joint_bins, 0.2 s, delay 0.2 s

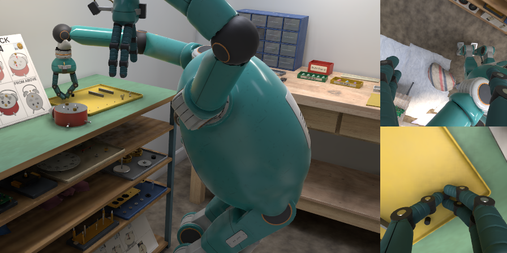R joints 112 62 -68 69 91 -96 7, 641 -266 33, 1 0 -100, 90 43 1, 0, tips 0 -9 145, 12 8 147, -12 5 147. L joints 78 144 -8 108 -32 115 -63, 249 362 328, 0 0 -100, 0 -100 0, 126, tips 0 75 145, 12 -74 147, -12 -74 147. Torso joints 332. Base. Camera 14 1334 559, 8 -93 -36, -99 -11 6

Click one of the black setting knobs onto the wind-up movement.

140 124 126 137 135 120 124 0 128 128 128 128 128 128 128 128 128 128 128 128 128 128 128 128 255 128 128 128 128 128 128 128 128 128 128 128 128 128
